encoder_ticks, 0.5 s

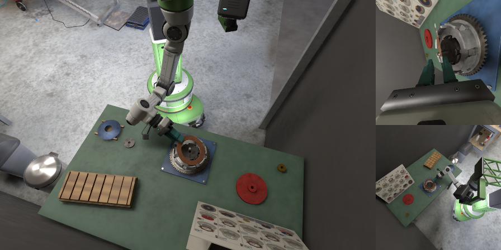R joints 112 10 -73 114 -109 95 21, 721 -87 128, 62 62 -48, -25 -42 -87, 23. Torso joints 455. Base. Camera 1136 -158 970, -49 13 -86, 24 97 1
3326,2162,1219,3344,805,3126,2286,23,455,0,0,2048

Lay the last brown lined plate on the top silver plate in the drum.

3326,2162,1219,3345,805,3127,2287,58,455,0,0,2048
